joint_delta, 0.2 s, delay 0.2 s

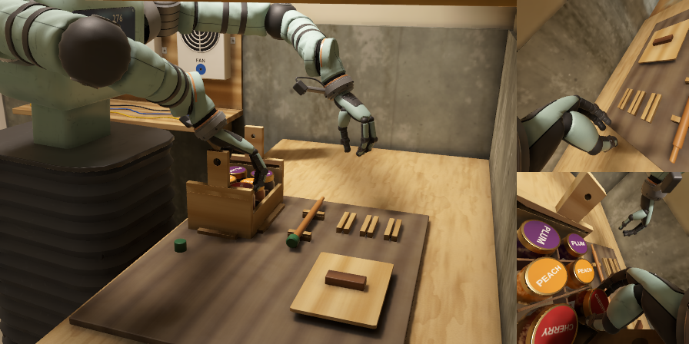R joints 86 39 -96 122 57 -84 105, 409 -22 899, 10 -16 -98, 83 55 0, 40, tips 12 14 104, 20 66 105, 4 67 105. L joints 75 58 -75 97 72 -62 69, 575 170 942, 0 0 -100, -97 26 0, 18, tips 12 -23 105, 20 -54 106, 6 -54 105. Torso joints 274. Base. Camera 858 -893 1272, -40 85 -33, 90 43 0

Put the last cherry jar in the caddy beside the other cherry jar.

R488492487488476510503485t504542482i498477494m500477492 L500499500499500500499499t500500499i500500499m500500500 B500500500
